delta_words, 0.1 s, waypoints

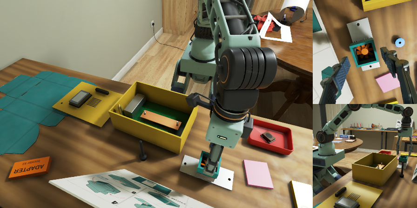R 136 446 240, 0 100 -1, 40 1 92, 72. Base. Camera 545, -3 71 71, 100 4 0

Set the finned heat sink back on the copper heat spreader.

R down 60 tipaway 0 B500500500
